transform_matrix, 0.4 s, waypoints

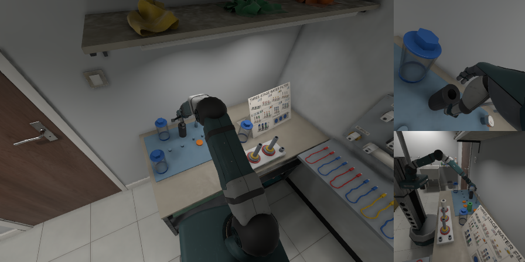R 754 136 141, 0 0 -100, 99 17 0, 71, tips 15 4 125, 24 90 126, 6 90 126. Base. Head -10 49. Camera 17 159 893, 65 -11 -75, -17 -98 0
matrix: -0.171 0.985 -0.002 0.754 0.985 0.171 0.000 0.136 0.000 -0.002 -1.000 0.141; gripper: 0.071; thumb: 0.015 0.004 0.125; index: 0.024 0.090 0.126; middle: 0.006 0.090 0.126
base: 0.000 0.000 0.000
head: -0.175 0.854

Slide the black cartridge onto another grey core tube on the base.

matrix: -0.171 0.985 -0.002 0.754 0.985 0.171 -0.001 0.135 0.000 -0.002 -1.000 0.106; thumb: 0.015 0.003 0.124; index: 0.024 0.090 0.125
